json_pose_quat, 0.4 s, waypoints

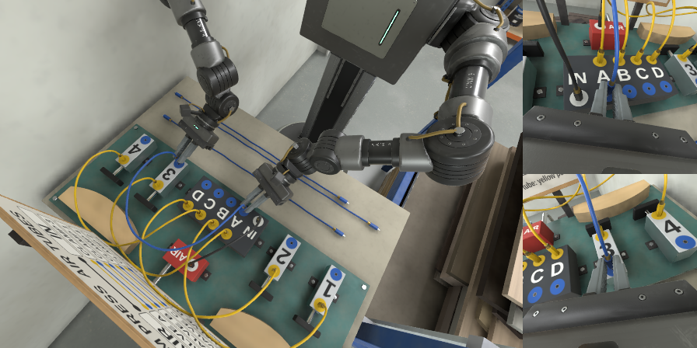R 688 -215 88, 84 -13 -53, -15 -99 0, 12. L 686 36 88, 80 -27 -53, -32 -95 1, 10. Base. Camera 865 160 768, -37 -20 -91, -59 80 7
{"right": {"position": [0.688, -0.215, 0.088], "rotation": [0.037, 0.871, -0.064, 0.485], "gripper": 0.012}, "left": {"position": [0.686, 0.036, 0.088], "rotation": [0.081, 0.863, -0.140, 0.479], "gripper": 0.010}, "base": [0.000, 0.000, 0.000]}

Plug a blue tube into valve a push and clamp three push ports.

{"right": {"position": [0.688, -0.215, 0.072], "rotation": [0.035, 0.875, -0.065, 0.479], "gripper": 0.000}, "left": {"position": [0.687, 0.035, 0.072], "rotation": [0.078, 0.866, -0.141, 0.473], "gripper": 0.000}, "base": [0.000, 0.000, -0.001]}
